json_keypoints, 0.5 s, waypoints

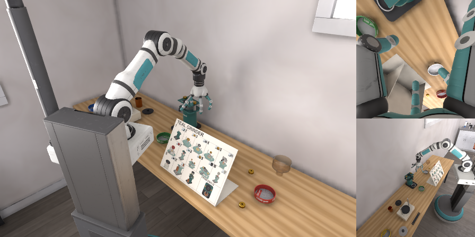R 686 -139 255, 0 0 -100, -44 -90 0, 109, tips 0 -62 146, 112 -36 130, 36 50 147, -37 51 147, -112 -36 129. Base. Camera -609 -576 983, 79 35 -51, 39 -92 -4
{"arm": {"points": [686.6, -139.6, 375.2, 714.6, -81.7, 255.2, 658.4, -197.2, 255.2], "thumb": [0.0, -62.1, 146.4], "index": [112.0, -36.2, 130.0], "middle": [36.5, 50.2, 146.8], "ring": [-36.6, 50.8, 146.6], "little": [-112.5, -36.3, 129.4]}, "base": [0.0, 0.0, 0.000]}

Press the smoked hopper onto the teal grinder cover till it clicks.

{"arm": {"points": [669.1, -166.7, 373.9, 693.9, -107.5, 254.0, 643.7, -225.2, 253.8], "thumb": [0.0, -61.9, 146.4], "index": [112.8, -36.7, 129.4], "middle": [36.6, 50.1, 146.8], "ring": [-36.4, 51.3, 146.6], "little": [-112.8, -36.3, 129.1]}, "base": [0.2, 0.0, 0.000]}
